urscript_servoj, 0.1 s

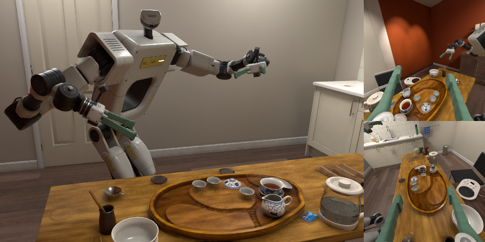R joints -15 45 73 133 -75 22 -118, 371 -468 359, 67 55 -50, 64 -76 2, 124. L joints 86 51 -43 96 -46 43 -131, 603 158 516, 4 -100 -7, -97 -2 -25, 124. Torso joints 469. Camera 1026 -1272 711, -46 84 -30, 87 49 2
servoj([-0.2571, 0.7900, 1.2726, 2.3168, -1.3134, 0.3837, -2.0636]) # right
rq_move(0) # right
servoj([1.5073, 0.8877, -0.7424, 1.6701, -0.8091, 0.7501, -2.2815]) # left
rq_move(0) # left
set_torso([0.469])

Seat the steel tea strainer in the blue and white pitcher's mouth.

servoj([-0.4547, 0.7675, 1.2597, 2.3603, -1.2105, 0.3435, -2.1216]) # right
